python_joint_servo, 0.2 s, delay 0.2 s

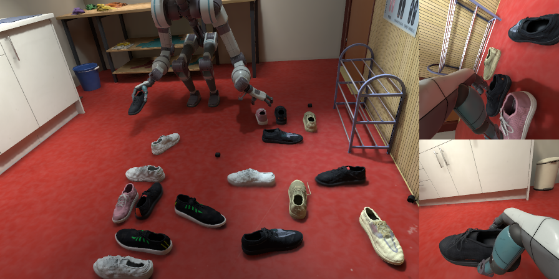R joints 4 13 3 126 -40 -57 130, 466 -404 237, 67 -1 -74, -1 -100 0, 68, tips 21 8 153, 30 93 155, 6 98 154. L joints 30 17 13 103 -28 -105 55, 403 565 165, -57 8 -82, -13 -99 0, 108, tips 22 6 153, 30 -122 154, 6 -122 154. Torso joints 51. Base. Camera 2454 722 1109, -82 -24 -51, -22 97 -11
right.servo_j([0.070, 0.230, 0.046, 2.198, -0.694, -1.000, 2.269])
right.gripper.move(0.068)
right.move_thumb(0.021, 0.008, 0.153)
right.move_index(0.030, 0.093, 0.155)
right.move_middle(0.006, 0.098, 0.154)
left.servo_j([0.524, 0.289, 0.235, 1.798, -0.483, -1.834, 0.968])
left.gripper.move(0.108)
left.move_thumb(0.022, 0.006, 0.153)
left.move_index(0.030, -0.122, 0.154)
left.move_middle(0.006, -0.122, 0.154)
torso.move(0.051)
base.move(0.000, 0.000, 0.000)

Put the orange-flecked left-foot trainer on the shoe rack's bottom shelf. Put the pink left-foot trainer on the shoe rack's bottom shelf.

right.servo_j([0.068, 0.229, 0.047, 2.200, -0.696, -0.997, 2.272])
right.gripper.move(0.053)
right.move_thumb(0.024, 0.032, 0.152)
right.move_index(0.029, 0.078, 0.152)
right.move_middle(0.006, 0.090, 0.153)
left.servo_j([0.611, 0.213, 0.354, 1.706, -0.524, -1.944, 1.048])
base.move(0.000, 0.000, 0.001)
